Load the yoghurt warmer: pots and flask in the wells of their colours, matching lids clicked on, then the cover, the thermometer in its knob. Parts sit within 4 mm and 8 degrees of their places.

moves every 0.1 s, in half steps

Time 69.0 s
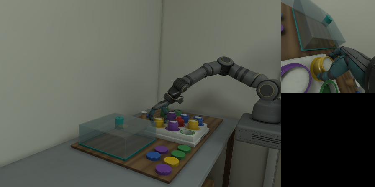C510 R526584517501600501400501500052t513505605i517568605m504569605e618512553

R502454507t500495500i500508500m500507500e514490509
R506434526t500495500i500508500m500508500
R512432554t500498500i500504500m500504500
R519450592499502502500t500497500i500505500m500505500
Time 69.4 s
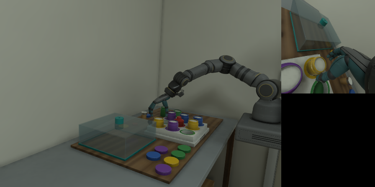C510 R527575521500600501400500500063t513501605i518576606m504576605e621509555

R526474624t499499500
R532494645e565512560
R534504655500502500500e565522560
R535508657e563532559
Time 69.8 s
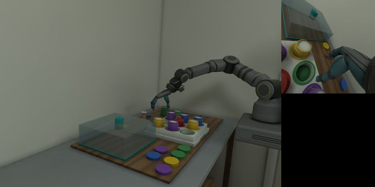C510 R531574539500600500400500500067t513499605i518579606m504579605e631510563

R535508660500504500500e561534552
R535508660e555538546
R535508660500504500500e547542540
R533508659e543544533
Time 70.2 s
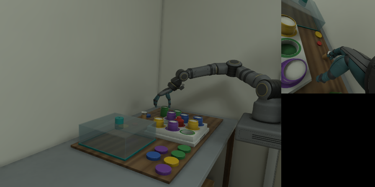C510 R537575567500600500400500502067t512499605i518579606m504579605e640515571

R535508657500504500500e532550530
R535512657
R533514653
R530520632
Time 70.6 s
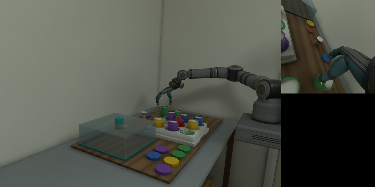C510 R542577591500600500400500504067t512499605i518579606m504579605e645523575

R523522603500502500500
R515518565
hold
hold
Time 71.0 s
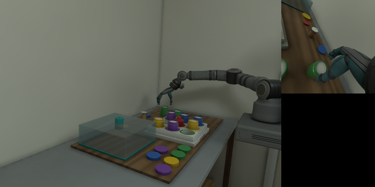C510 R545579601500600499400500504067t512499605i518579606m504579605e644528576

hold
hold
R500510500
R500522500
R500542500501500498500
